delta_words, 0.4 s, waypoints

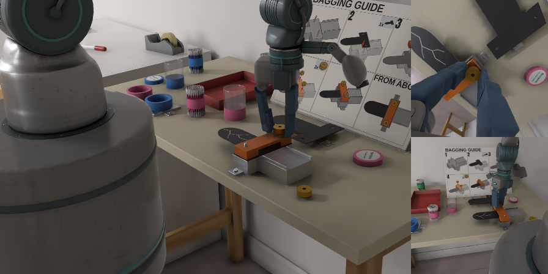R 140 451 1052, 0 100 0, 94 0 -34, 26. Camera 514, -2 40 92, 100 6 0

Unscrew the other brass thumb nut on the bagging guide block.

R left 2 up 1 away 12 ccw 54 close 11
